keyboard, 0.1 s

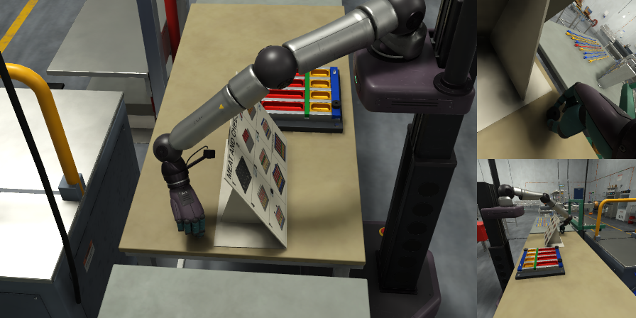R -151 1188 957, 0 100 0, 42 0 -91, 14, tips 15 26 124, 15 67 125, 6 43 74, -9 40 66, -21 39 59. Base. Camera 2058, -2 70 72, 100 3 0

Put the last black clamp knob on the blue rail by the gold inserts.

> x14 thumb 1 8 -5 index 2 -7 -4
